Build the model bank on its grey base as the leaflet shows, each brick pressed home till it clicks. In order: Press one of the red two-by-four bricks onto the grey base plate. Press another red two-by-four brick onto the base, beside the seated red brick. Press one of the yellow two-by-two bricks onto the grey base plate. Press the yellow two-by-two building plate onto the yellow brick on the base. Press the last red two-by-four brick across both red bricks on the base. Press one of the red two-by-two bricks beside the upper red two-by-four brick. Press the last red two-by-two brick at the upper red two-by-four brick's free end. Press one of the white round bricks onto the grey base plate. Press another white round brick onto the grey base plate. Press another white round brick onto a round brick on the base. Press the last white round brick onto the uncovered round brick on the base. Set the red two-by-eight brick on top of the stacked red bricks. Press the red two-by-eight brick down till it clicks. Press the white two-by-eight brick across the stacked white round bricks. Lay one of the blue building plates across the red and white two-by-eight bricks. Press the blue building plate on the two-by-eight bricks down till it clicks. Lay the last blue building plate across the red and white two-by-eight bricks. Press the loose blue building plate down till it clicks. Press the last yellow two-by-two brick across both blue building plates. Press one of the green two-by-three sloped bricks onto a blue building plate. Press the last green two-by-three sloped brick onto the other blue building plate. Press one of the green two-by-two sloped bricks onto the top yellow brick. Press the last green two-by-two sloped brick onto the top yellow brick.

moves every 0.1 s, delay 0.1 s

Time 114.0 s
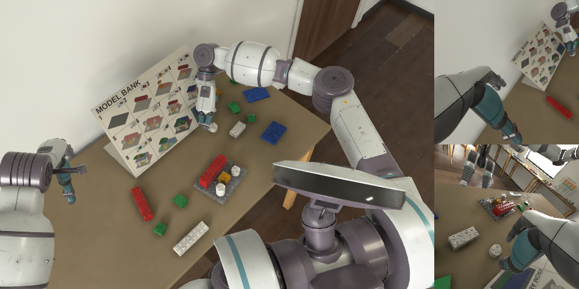C557 R492797473500600499481499402026t521526653i522590655m509554592e589729450 L402727377500600500527500404119t522514652i530370654m506370654e408713244

R504504499
R508509499
R509515499
R507517499t500501500i500498500
R504515499t500505500i501495500
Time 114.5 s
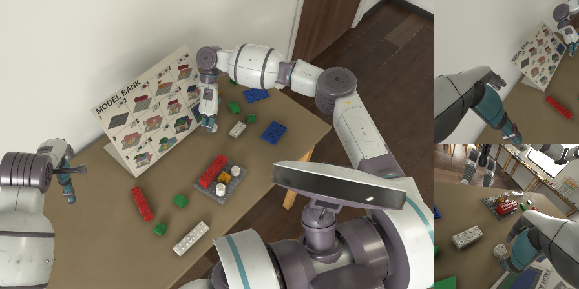C557 R495801472500600500481500402026t521526653i522590655m509554592e592731450 L402727377500600500527500404119t522514652i530370654m506370654e408713244

R502510499t500508500i501492500
R500504500501500500500t500510500i501490500
Rt500499500i500499500
R500499500t501504499i501494499m500500499
Rt501513496i502486496m500500496e500496500
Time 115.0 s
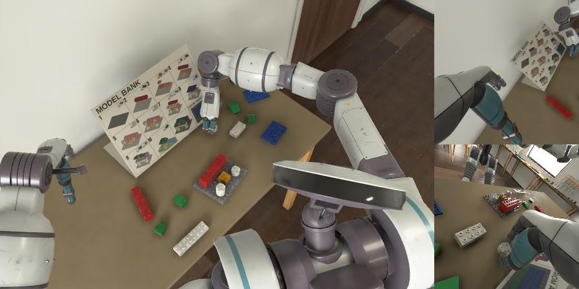C557 R495804472500600500481500402015t521532653i523582655m509554592e593733450 L402727376500600500527500404119t522514652i530370654m506370654e408713244

Rt502523494i503478493
Rm500500496
Ri503480494m500500496
R500496500m500500496
R500489500m500500496
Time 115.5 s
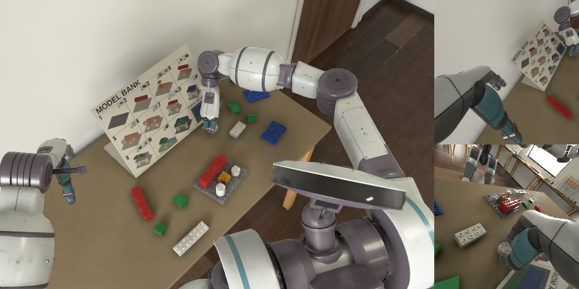C557 R495804472500600500481500402012t521535653i523580654m509554585e593732450 L402727377500600500527500404119t522514652i530370654m506370654e408713244

R501479499500499500500m500500496
R503470494e506484502
R507466483500496500500m500500496e514479502
R514467467500492500500e523479503
R520473454499489500500e528482503
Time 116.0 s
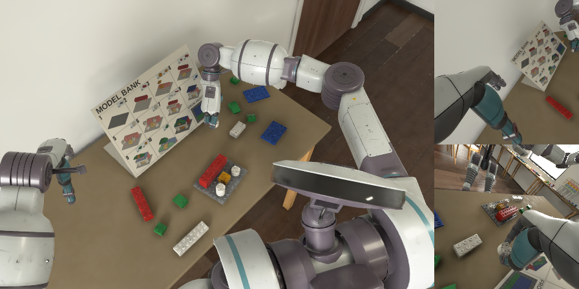C557 R497791468500600501485501401012t521535653i523581654m509555580e596726451 L402727377500600500527500404119t522514652i530370654m506370654e408713244

R523477447499488500500m500501499e531484502
R524485444499488500500e527490502
R524494442499488500500e525494501
R524503442499488499500e519501501
R523507444499488499500e517501500
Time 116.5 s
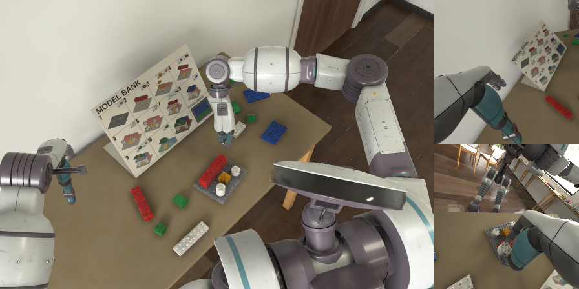C557 R508784441499600501505501400012t521535653i523581654m509555579e610719452 L402727377500600500527500404119t522514652i530370654m506370654e408713244

R520515453498490499500e511508501
R514521467498493500500e506511501
R508526482498496500500e502515501
R503521493e500510500
R501515498e499508500
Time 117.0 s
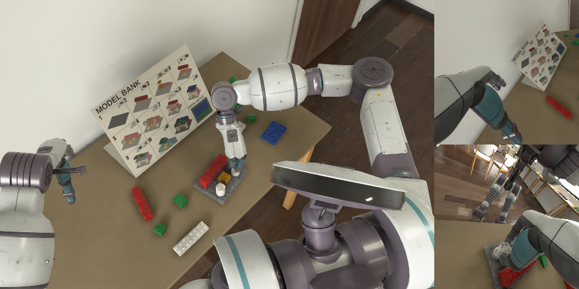C557 R515792423500600500518500402012t521535653i523581654m509555579e615722452 L402727377500600500527500404119t522514652i530370654m506370654e408714244

hold
hold
hold
hold
R500502500500501499500
R500504500
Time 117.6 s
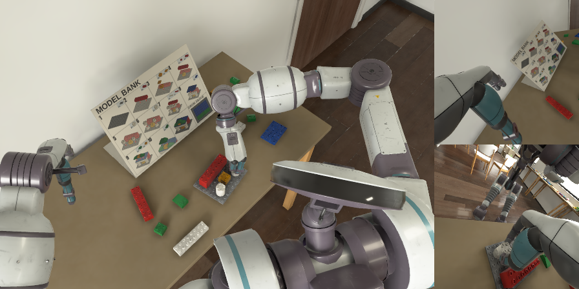C557 R516795423500600500518500402012t521535653i523581654m509555579e615724452 L402727377500600500527500404119t522514652i530370654m506370654e408713244

R500505500
R500504500
R500504500
R500504500
hold
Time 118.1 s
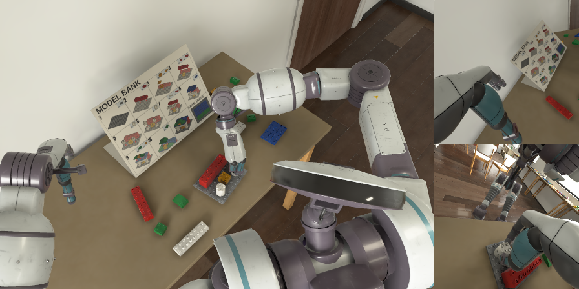C557 R516797423501600500517500402012t521535653i523581654m509555579e615725452 L402727377500600500527500404119t522514652i530370654m506370654e408713244

hold
hold
R500501500
R500502500
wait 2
R500504500
R500507500
R500508500
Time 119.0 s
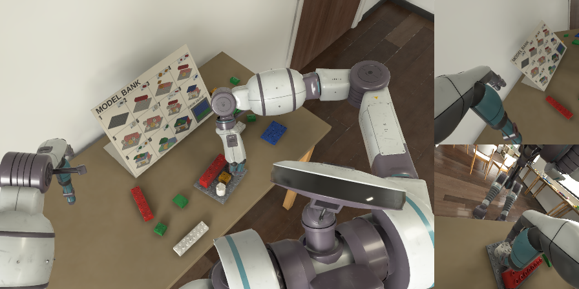C557 R515798423500600500517500402012t521535653i523580654m509555579e615726452 L402727376500600500527500404119t522514652i530370654m506370654e408713244

R500509501
R500508501
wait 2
R500504500t502515496i502485496
R500501500t501505499i501495499
R500500500t500499500i500501500
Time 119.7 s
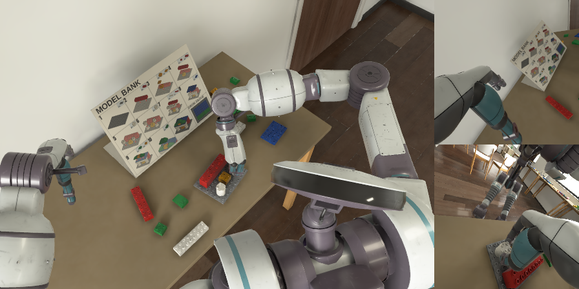C557 R516798423501600500517500402013t521535653i523580654m509555579e615726452 L402727376500600500527500404119t522514652i530370654m506370654e408713244

hold
hold
R500500500t500499500i500501500
R500495500t500498500e500494500
R500489500e501490500
R500481500e502489500
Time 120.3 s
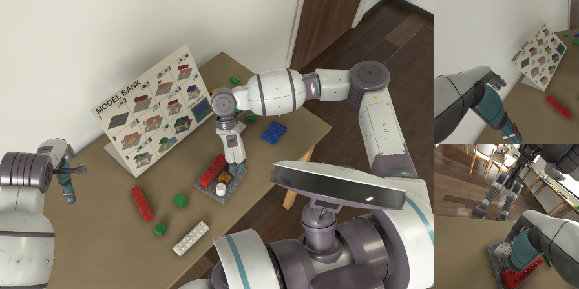C557 R515796423500600500517500402017t521532653i523583655m509555579e615724452 L402727377500600500527500404119t522514652i530370654m506370654e408713244

R500478500e502488499
R500484500i500501500m500499504e501491499
Rm500499508
Rt501499500i500502500m500498509
Rm499500508
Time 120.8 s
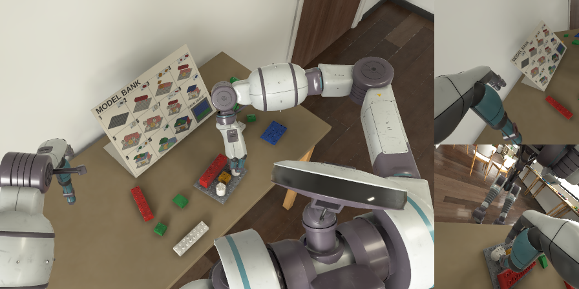C557 R516790423501600500517500402018t521531653i523585655m509554586e615721452 L402727376500600500527500404119t522514652i530370654m506370654e408712244

Rm499500506
Rt500498501i499503501m500501505
Rt500489502i500512502m500501512
Rt500474502i502527502m498514539
Rt500468500i506536499m496550557
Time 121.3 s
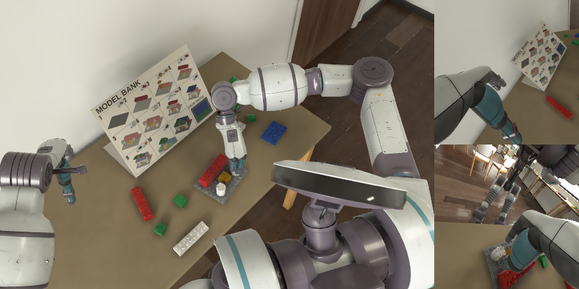C557 R516790423501600500517500402038t521519655i523600657m508555608e615721452 L402727377500600500527500404119t522514652i530370654m506370654e408712244

Rt500469497i506530496m498566547
Rt500479497i505516497m500553521
Rm501527502
Rm500515499
hold
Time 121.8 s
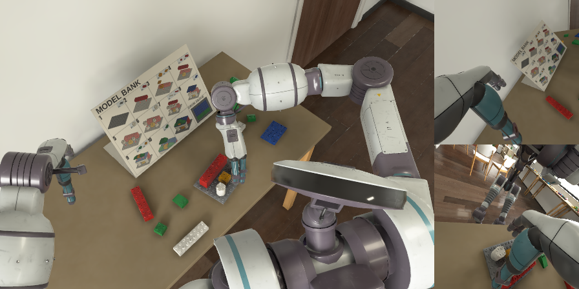C557 R516790423501600500517500402119t521486652i530630653m506625654e615721452 L402727377500600500527500404119t522514652i530370654m506370654e408712244

R497497499500502500500t500503501i500493501m500493500
R492492497500504500500t500507501i500490501m500488500
R482489494500508500500t500510501i500489500m500488500
R470490489500512500500t500510500i500490500m500491500e484496500
R458491485500518500500t500510500i500490500m500491500e475493499
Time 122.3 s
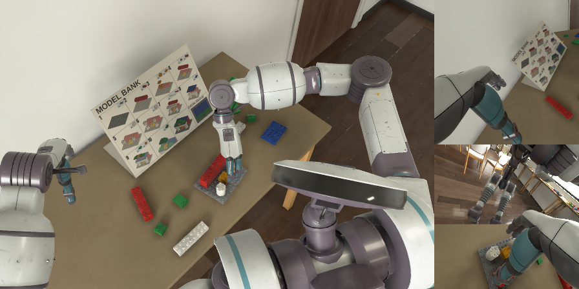C557 R509787421501600500507500400098t521497653i530616654m506615654e611720452 L402727377500600500527500404119t522514652i530370654m506370654e408713244

R447491482500522500500t500510500i500490500m500490500e470491498
R441492480500525501500t500510500i500489500m500489500e468492497
R438495478500527501500t500511500i500489500m500489500e466493496
R437497477500528501500t500511500i500489500m500489500e464490494
R437501477500528501500t500511500i500489500m500489500e464491493
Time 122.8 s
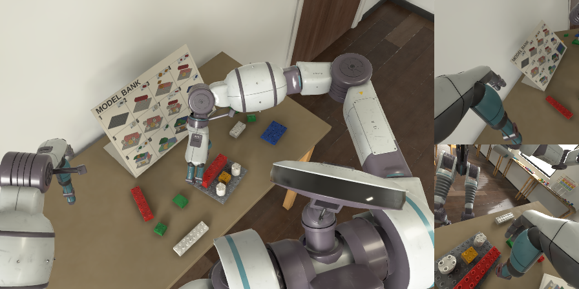C557 R480784411502600500465500406065t521513653i530598655m506598654e594715450 L402727377500600500527500404119t522514652i530370654m506370654e408713244

R437507477500527502500t500511500i500495500m500495500e463490491
R437512478500527502500t500509500i500495500m500496500e459487488
R438514479501527502500t500502500i500496500e457483485
R441517479501526502500t500498500i500499500m500499500e457484483
R447517481501524502500t500501500i500499500m500499500e463495485
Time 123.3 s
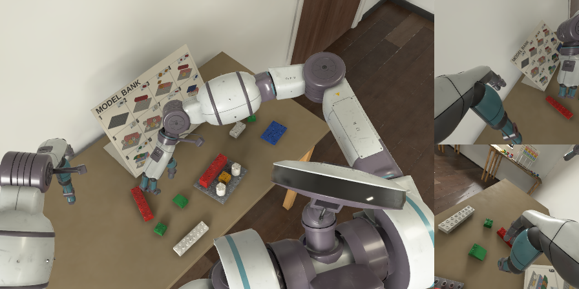C557 R449789400502600500427501432048t521522653i530590655m506591654e572708443 L402727377500600500527500404119t522514652i530370654m506370654e408713244

R455516484500520502500t500504500i500498500e468509488
R467515488500515502500t501512498i500492498m500496499e479517493
R479514493501510502500t500502500i500501500m499500500e488520497
R489510497501506502500m500501500e496517500
R496505499
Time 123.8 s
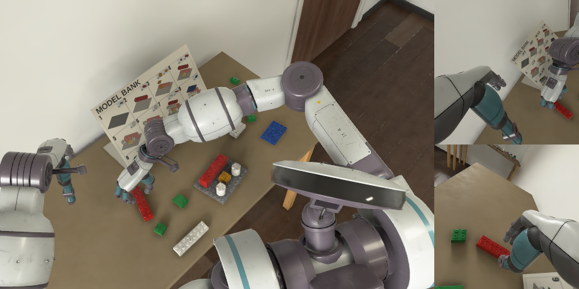C557 R434796395501600500413501451039t522529653i530587654m506589654e562713440 L402727377500600500527500404119t522514652i530370654m506370654e408713244

hold
hold
hold
hold
R502505497e501505501
R504510493e502511502
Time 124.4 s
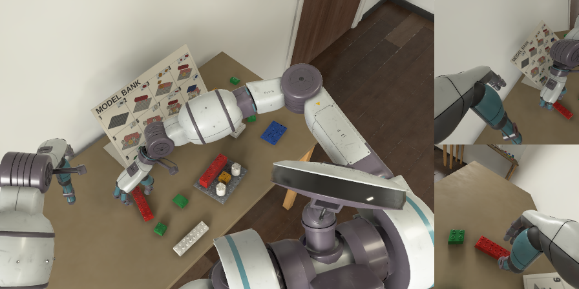C557 R434796395500600500413500452044t521526653i530590654m506590654e562716440 L402727377500600500527500404119t522514652i530370654m506370654e408713244

R505516492e503520503
R504517494t500502500i500499500m500499500e503527503
R502515496t500505500i500495500m500495500e502526502
R501510498t500509500i500492500m500492500e501520501
R500504500t500510500i500490500m500490500e500510500
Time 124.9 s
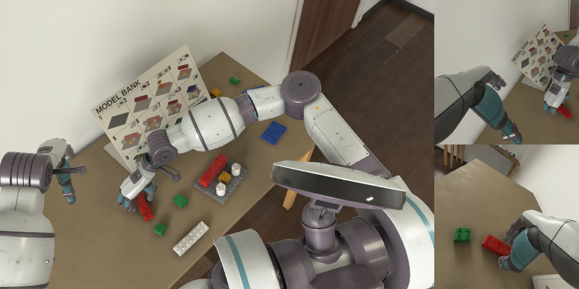C557 R435804391500600500413500451038t521529653i530587655m506587654e563727441 L402727377500600500527500404119t522514652i530370654m506370654e408713244

Rt500501500i500499500m499500500e500504500
Rt501509497i500494498m500498499
Rt502521494i500488496m500495498
Rt503527491i500483495m501492497
hold
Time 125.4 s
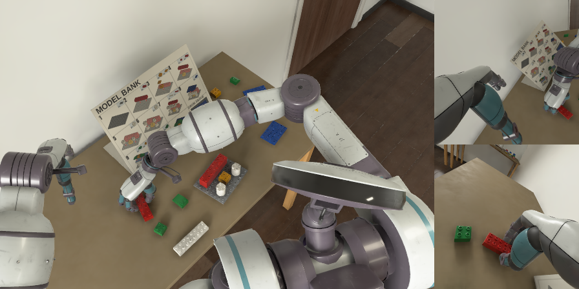C557 R435804392500600500413500452026t521536652i530582654m506583654e563728441 L402727377500600500527500404119t522514652i530370654m506370654e408713244

Rt503526492i499481495m500490497
R500496500e500503500
R500489500e502509501
R502480501500501500500i500482494e505514502
R505471503500503500500e510512504
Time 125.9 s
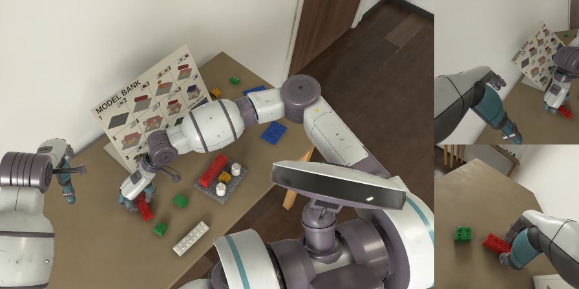C557 R435803392500600500413500452026t521536653i529582655m505582654e564729441 L402727377500600500527500404119t522514652i530370654m506370654e408713244

R516468508500509500500e521495509
R532470516500517499500
R545474523500524499500
R552477525500528500500
R554482526500529500500e557471513
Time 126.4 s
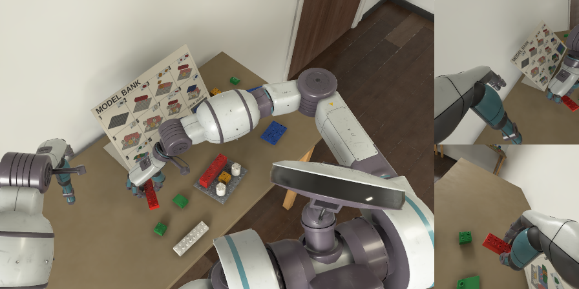C557 R449787399500600500403500476026t521536653i530581654m505582654e584722448 L402727377500600500527500404119t522514652i530370654m506370654e408713244

R555486527500529500500e557478510
R555492527500528499500e554486507
R556498527500528499500e554492505
R555502527500528499500e549495502
R553506526500527499500e547500501
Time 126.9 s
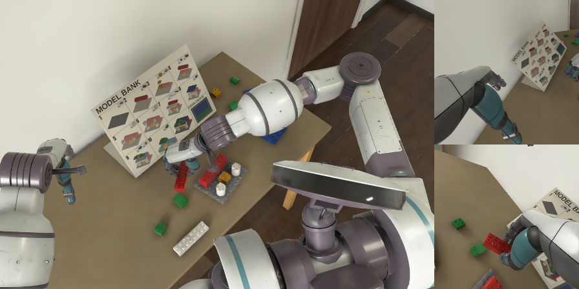C557 R477782412499600500403499525026t521536653i530581654m505582654e612715452 L402727377500600500527500404119t522514652i530370654m506370654e408713244

R546510523500524499500e539505500
R536514519500519498500e529508500
R523516512500512498500e517509500
R511517506500506498500e505509500
R504513502e499506500
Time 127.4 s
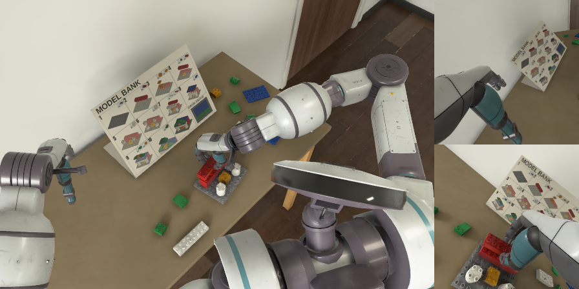C557 R496788421499600500417499555026t521536653i530581654m505582654e625720451 L402727377500600500527500404119t522514652i530370654m506370654e408713244

R501507500e500503501
R500502500500500500500e499501500
hold
hold
R500502500
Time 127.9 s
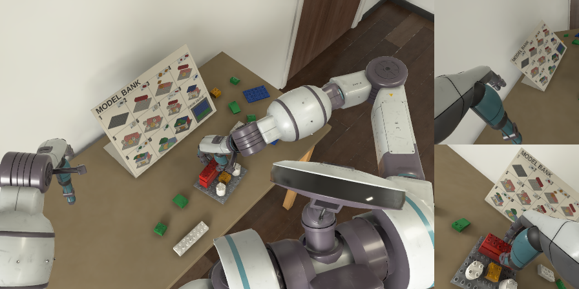C557 R496790421500600500417500556026t521536653i530581654m505582654e625720451 L402727377500600500527500404119t522514652i530370654m506370654e408713244

R500503501500500501500
R500504501
R500504501
R499504500
R499504500
